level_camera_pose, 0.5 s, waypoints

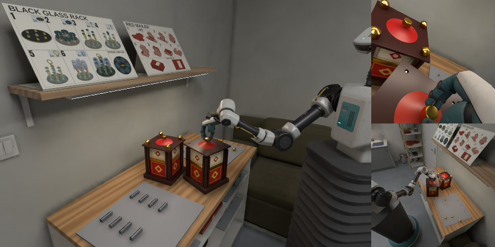R 121 450 1045, -2 100 2, -61 -3 79, 17, tips 15 33 123, 23 65 125, 6 66 125, -10 43 56, -22 42 51. Base. Camera 724, 0 33 94, 100 0 0
R530612511498600502439497579017t500500500i500500500m500500500r500500500l500500500 B500500500

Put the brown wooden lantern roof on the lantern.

R530614511498600502439497579003t503519493i498489497m500491496l501500501
